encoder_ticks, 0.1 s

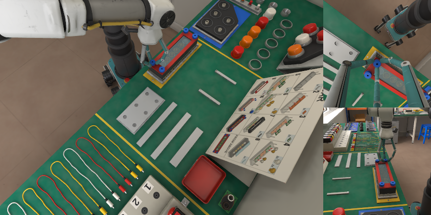R joints 124 15 -114 119 -73 65 158, 349 43 864, 0 0 -100, -44 90 0, 21, tips 0 -17 200, 15 8 200, -15 8 199. Torso joints 253. Base. Camera 756 -139 1483, -31 17 -93, 50 87 -1
3459,2223,753,3396,1212,2787,3843,21,0,-17,200,15,8,200,-15,8,199,253,0,0,2048

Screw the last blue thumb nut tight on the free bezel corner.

3465,2223,748,3397,1218,2782,3901,22,0,-17,200,16,9,200,-16,9,199,253,0,0,2048
